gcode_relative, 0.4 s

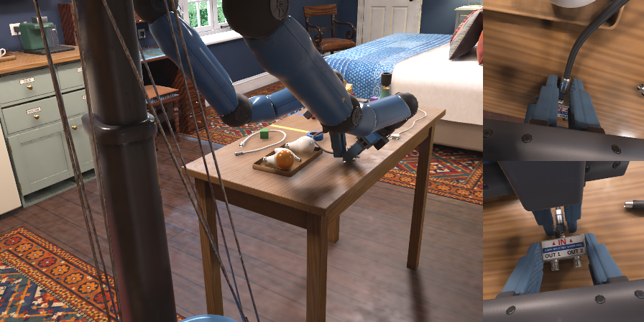R 598 35 32, -21 61 -77, 94 33 0, 54. L 584 75 26, 0 -22 -98, 94 33 -7, 18. Base. Camera -383 -887 559, 49 78 -38, 84 -55 -5

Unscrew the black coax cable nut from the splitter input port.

T1 G91 G1 X0.0 Y0.0 Z0.0 A0.0 B0.0 C0.0 S44.1
T2 G91 G1 X-1.6 Y-1.6 Z-0.5 A5.9 B-16.2 C-1.0 S17.7
